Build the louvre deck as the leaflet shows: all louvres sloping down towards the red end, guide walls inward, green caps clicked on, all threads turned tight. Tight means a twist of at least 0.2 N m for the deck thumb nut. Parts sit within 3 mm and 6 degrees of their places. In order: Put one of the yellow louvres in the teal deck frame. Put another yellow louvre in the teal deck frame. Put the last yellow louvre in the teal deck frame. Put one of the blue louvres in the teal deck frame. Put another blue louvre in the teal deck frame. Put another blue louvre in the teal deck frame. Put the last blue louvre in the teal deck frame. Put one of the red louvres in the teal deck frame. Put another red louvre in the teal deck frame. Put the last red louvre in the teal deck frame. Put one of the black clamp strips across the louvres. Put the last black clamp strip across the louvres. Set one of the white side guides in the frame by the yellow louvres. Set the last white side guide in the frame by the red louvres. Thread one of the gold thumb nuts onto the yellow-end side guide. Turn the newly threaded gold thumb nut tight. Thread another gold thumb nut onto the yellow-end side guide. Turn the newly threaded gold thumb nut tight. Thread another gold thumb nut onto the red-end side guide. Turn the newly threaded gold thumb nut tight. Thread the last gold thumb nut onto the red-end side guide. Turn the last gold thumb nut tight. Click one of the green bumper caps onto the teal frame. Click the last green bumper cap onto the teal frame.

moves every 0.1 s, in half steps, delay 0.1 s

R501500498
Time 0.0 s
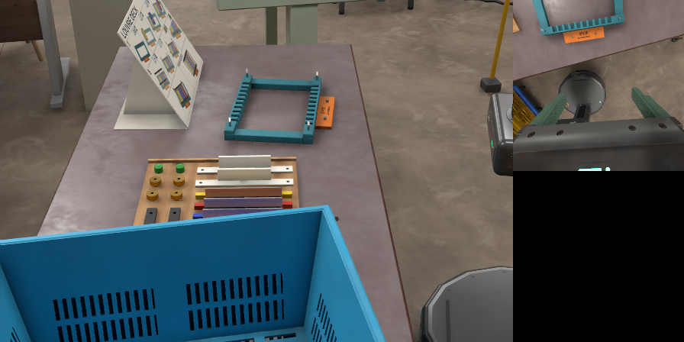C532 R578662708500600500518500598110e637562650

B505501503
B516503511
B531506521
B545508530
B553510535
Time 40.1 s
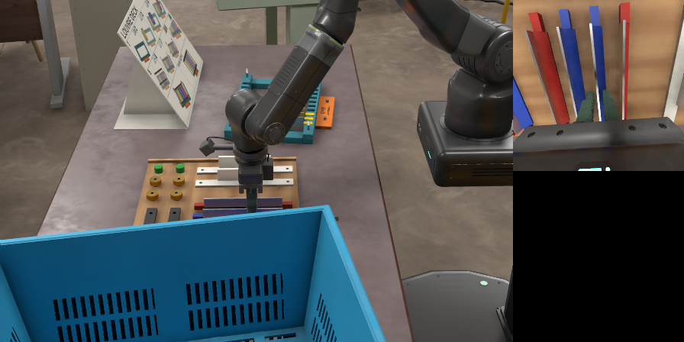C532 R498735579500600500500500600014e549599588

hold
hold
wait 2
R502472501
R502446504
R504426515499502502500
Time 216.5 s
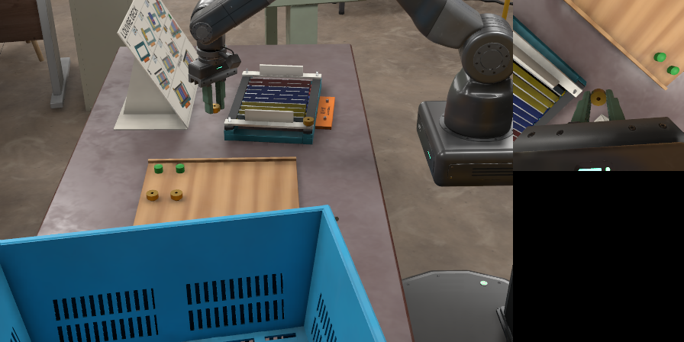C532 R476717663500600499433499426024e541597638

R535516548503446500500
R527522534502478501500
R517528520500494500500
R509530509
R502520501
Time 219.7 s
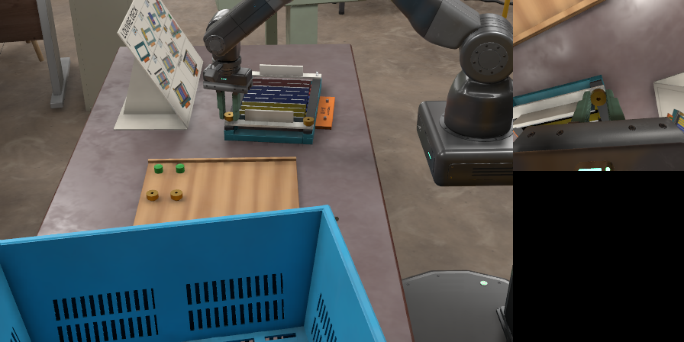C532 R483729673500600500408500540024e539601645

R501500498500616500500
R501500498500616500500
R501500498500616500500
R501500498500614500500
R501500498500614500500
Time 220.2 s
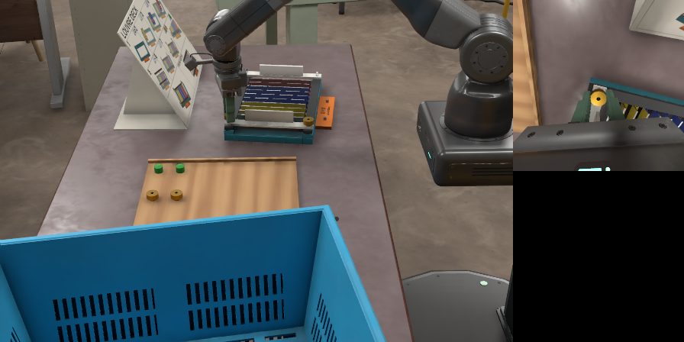C532 R483729673500600500489500599024e539601645

R501500498500616500500
R501500498500616500500
R501500498500614500500
R501500498500614500500
R501500498500614500500
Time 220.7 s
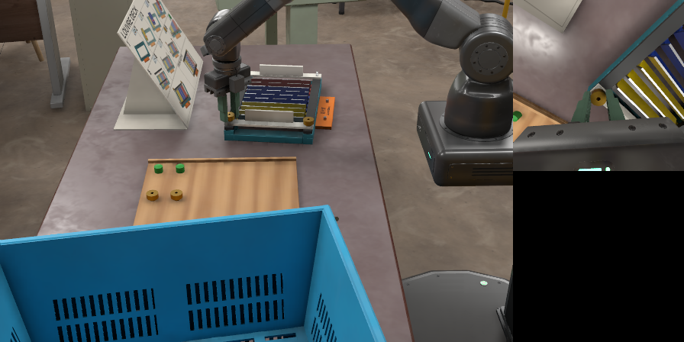C532 R483729673500600500581500559024e539601645

R501500498500614500500
R501500498500614500500
R501500498500614500500
R501502498500614500500
R501502498500614500500
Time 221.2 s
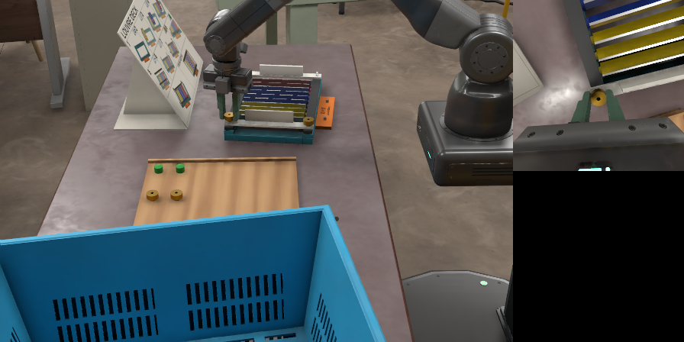C532 R483729673500600500592500460024e539601645

R501502498500614500500
R501502498500616500500
R501502498500608500500
R501502498500568500500
hold
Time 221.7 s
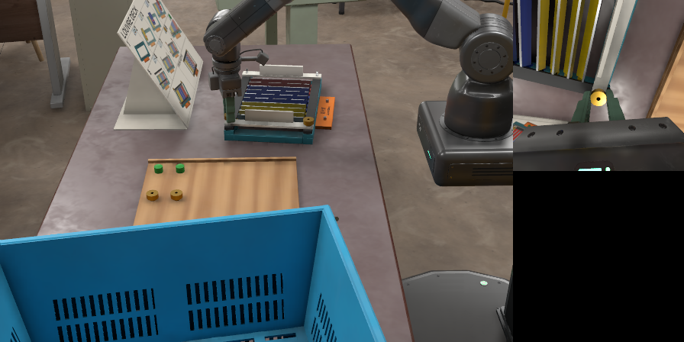C532 R483729673500600500513500401024e539601645

R501500498500504500500
hold
hold
R501502498500500500510
R501502498500500500509
hold
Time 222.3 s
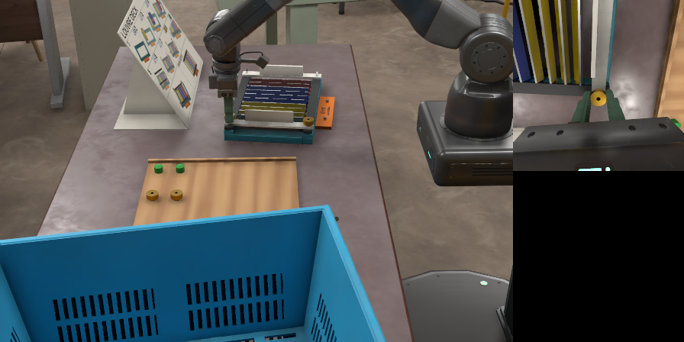C532 R483729673500600500501500400024e539601645

hold
R503496500500490500500
R503496500500452500500
R503498500500412500500
R503498500500390500500
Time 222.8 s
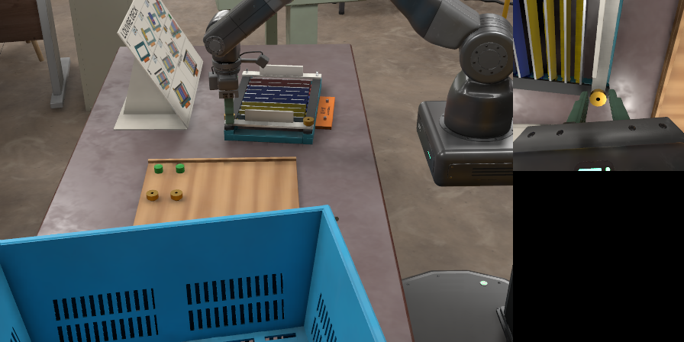C532 R483729673500600500515500401033e538601645

R501498498499386502500
R501498498499386502500
R503498500500386500500
R503498500500386500500
R500498500500386500500
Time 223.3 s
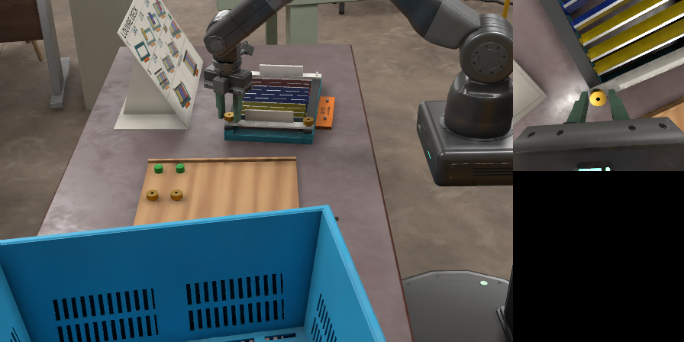C532 R483729673500600500592500462033e539601645

R500498500500386500500
R501498498500386500500
R501498498500386500500
R503498500500386500500
R503498500500386500500
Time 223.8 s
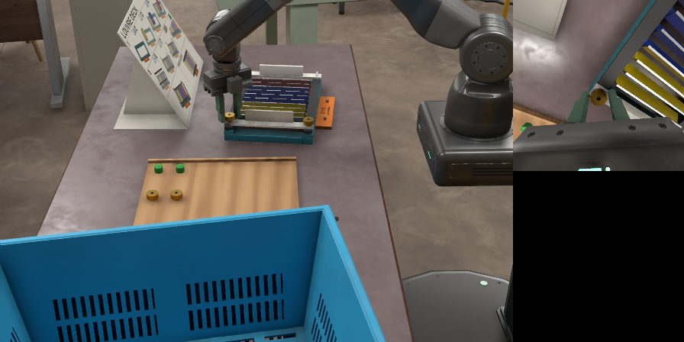C532 R483729673500600500579500561033e539601645

R503498500500386500500
R501498498500386500500
R501500498500386500500
R500500500500386500500
R500498500500386500500
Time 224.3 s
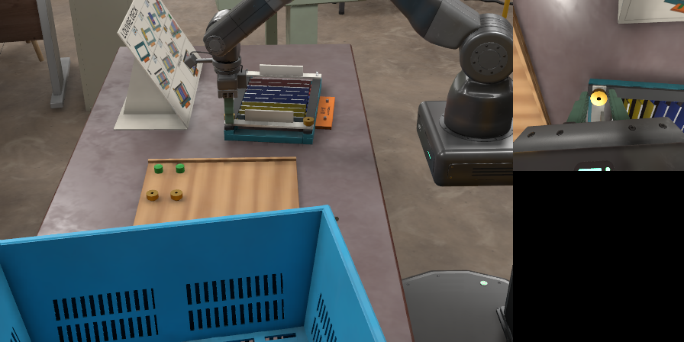C532 R483729673501600500487500599033e539601645

R503498500499386502500
R503498500499384502500
R503498500502384501500
R501498498502386501500
R501498498500386500500
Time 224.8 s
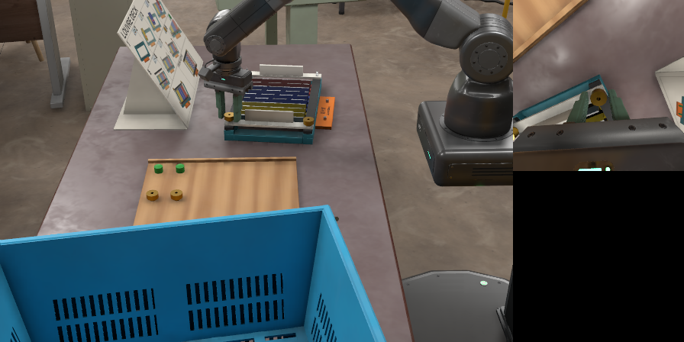C532 R483729673500600500407500538033e539601645

R501498498500386500500
R503498500500386500500
R503498500500394500500
R500498500500432500500
R501498498
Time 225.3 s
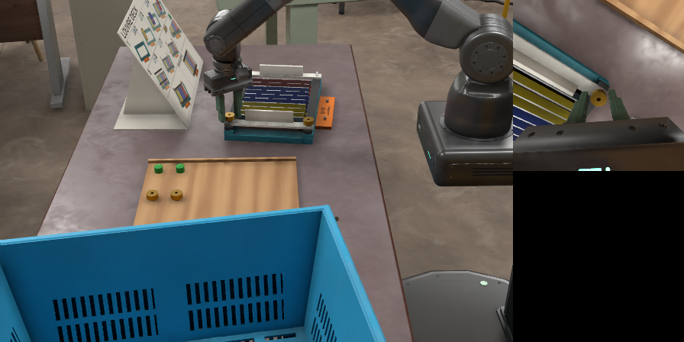C532 R483729673500600500420500441033e539601645

hold
R503498500500500500467
hold
hold
hold
hold
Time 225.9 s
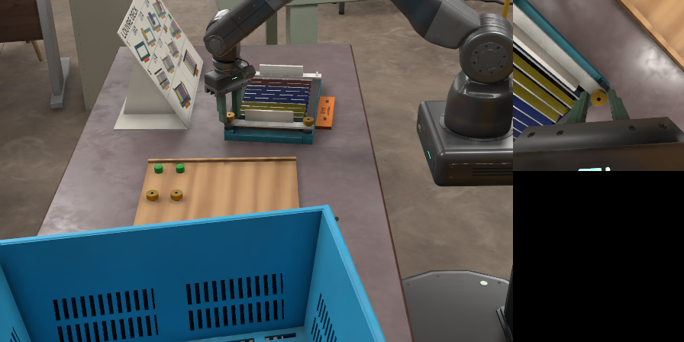C532 R483729673501600500427500432031e539601645

hold
R501498498502508501500
R501498498502546501500
R501498498500588500500
R501498498499610502500
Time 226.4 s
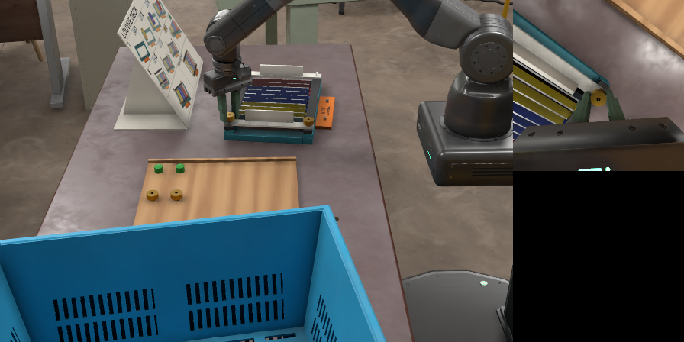C532 R483729673500600500413500450024e539601645

R503498500500614500500
R503498500500614500500
R503498500500614500500
R503498500500614500500
R503498500500614500500
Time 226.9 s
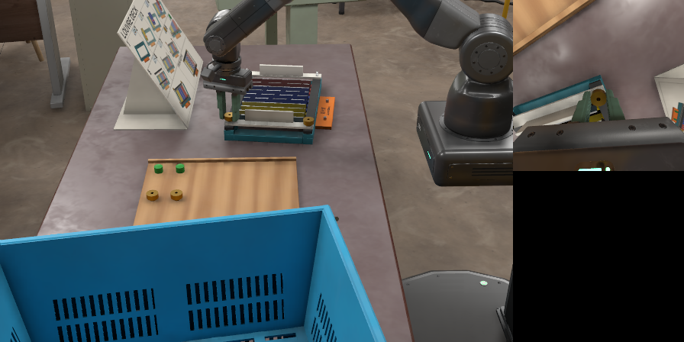C532 R483729673500600500413500549024e539601645

R503498500500616500500
R503498500500616500500
R503498500500614500500
R503500500500614500500
R503500500500614500500
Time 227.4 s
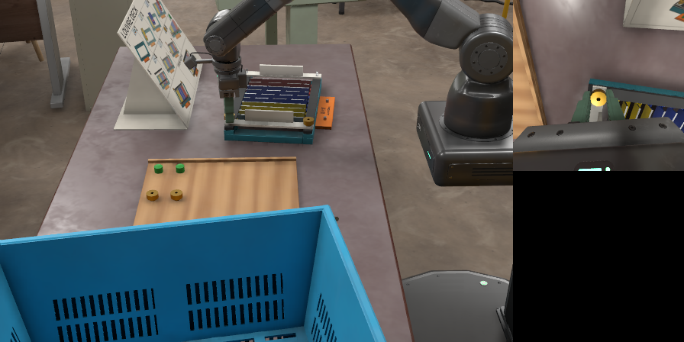C532 R483729673500600500499500600024e539601645

R504500498500614500500
R504500498500614500500
R504500498500614500500
R504500498500614500500
R502500497500614500500
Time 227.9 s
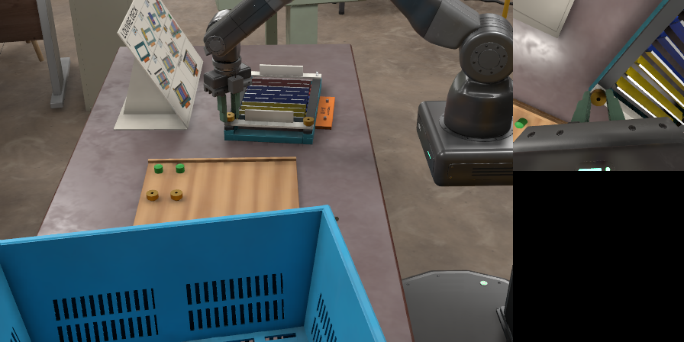C532 R483729673500600500586500551024e539601645

R502500497500614500500
R502500497500614500500
R502500497500614500500
R501500498500616500500
R501500498500616500500
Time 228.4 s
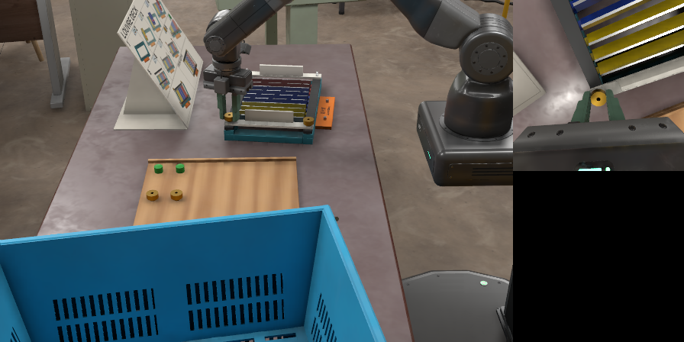C532 R483729673500600500587500451024e539601645

R501500498500614500500
R501500498500614500500
R501500498500606500500
R501500498500568500500
hold
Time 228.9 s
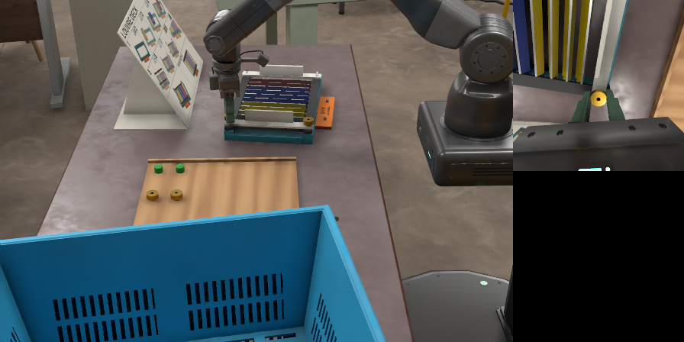C532 R483729673500600500506500400024e538601645

R501500498500504500500
hold
R501500498500500500510
R501500498500500500509
hold
hold
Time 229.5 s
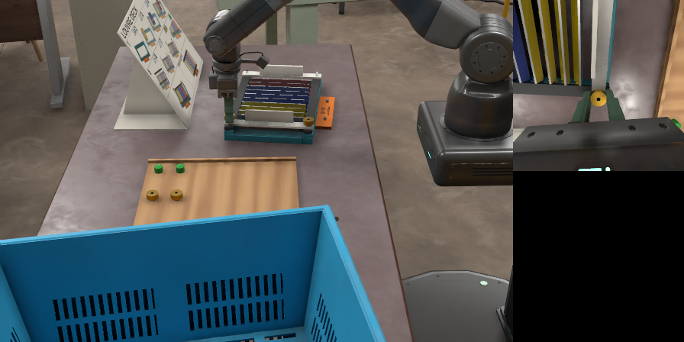C532 R483729673500600500501500400024e538601646

hold
hold
R503498500502492501500
R501498498502452501500
R501498498500410500500
R503498500500390500500
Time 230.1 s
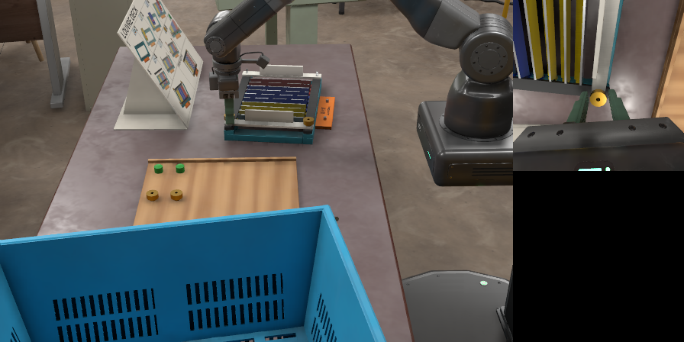C532 R483729673500600500515500401033e538601645

R502498501500388500500
R503498500500386500500
R501498498500386500500
R501498498500386500500
R501498498500386500500
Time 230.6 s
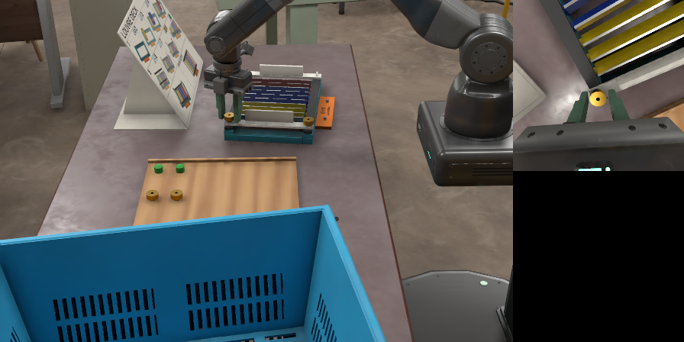C532 R483729673500600500592500462033e539601645

R503498500500386500500
R503498500500386500500
R502498501500386500500
R500498500500386500500
R501498498500386500500
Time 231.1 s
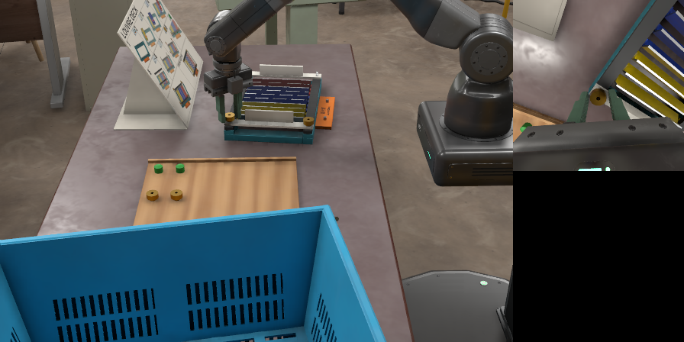C532 R483729673500600500579500561033e539601645

R501500498500386500500
R501500498500386500500
R503498500500386500500
R503498500502386501500
R503498500502386501500
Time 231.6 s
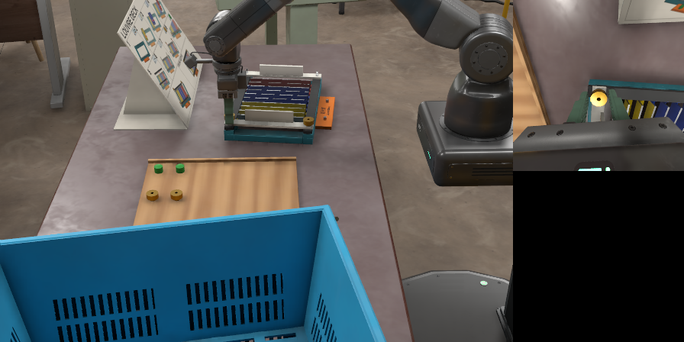C532 R483729673500600500487500599033e538601646

R501498498500384500500
R501498498500386500500
R501498498500386500500
R501498498500386500500
R500498500502386501500
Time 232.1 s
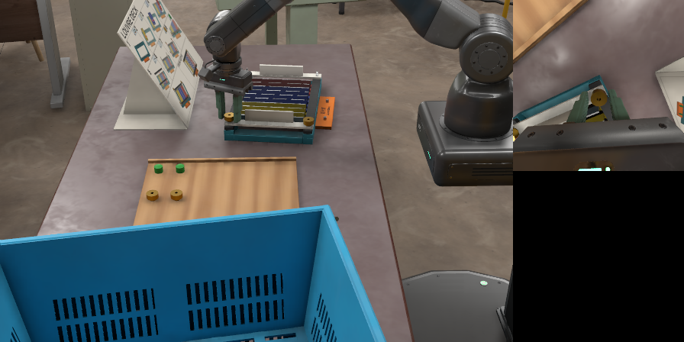C532 R483729673500600500408500538033e539601645

R502500501502386501500
R503498500500386500500
R503498500500394500500
R501498498500432500500
R501498498500474500500
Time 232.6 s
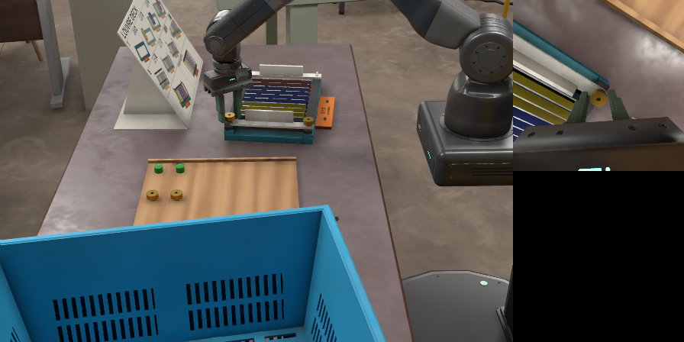C532 R483729673500600500419500441033e539601645

hold
R503498500500500500467
hold
hold
hold
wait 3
